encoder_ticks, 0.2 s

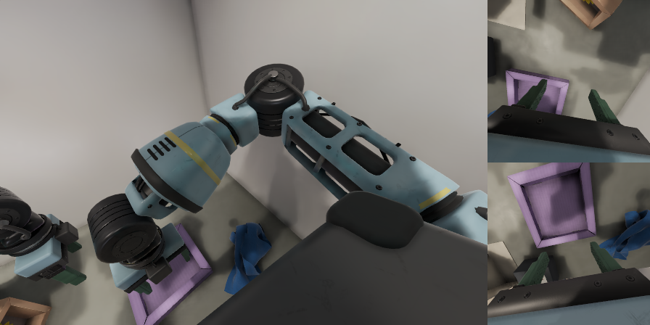R joints 125 5 -110 110 98 -68 91, 349 34 154, 1 0 -100, 17 -98 0, 80. L joints 130 38 -123 103 -79 67 -22, 488 212 152, 0 1 -100, 99 16 0, 80. Torso joints 458. Base. Camera 153 -46 583, 64 -41 -65, -55 -84 0
3475,2104,797,3299,3166,1274,3081,80,3528,2479,646,3223,1149,2815,1797,80,458,0,0,2048

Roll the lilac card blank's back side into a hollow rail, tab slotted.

done
